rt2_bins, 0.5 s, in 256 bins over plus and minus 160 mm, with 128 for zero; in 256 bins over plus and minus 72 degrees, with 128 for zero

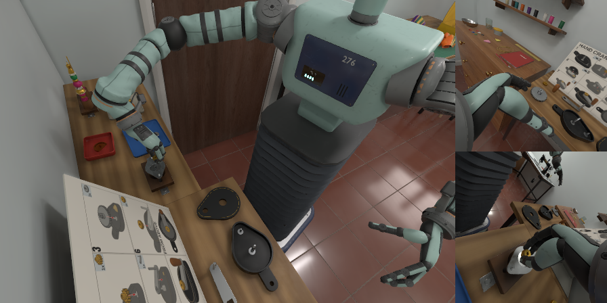R 510 -236 75, -1 1 -100, -16 99 1, 11, tips 13 27 104, 20 50 105, 5 50 105. L 340 322 154, 54 -71 -45, -72 -67 18, 81, tips 13 10 103, 18 -89 104, 3 -89 105. Base. Camera 682 184 601, -50 -42 -76, -71 70 8

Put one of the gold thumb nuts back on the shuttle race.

0 144 158 128 128 128 188 255 128 128 128 128 128 128 128 128 128 128 129 128 128 128 128 0 128 128 128 128 128 128 128 128 128 128 128 128
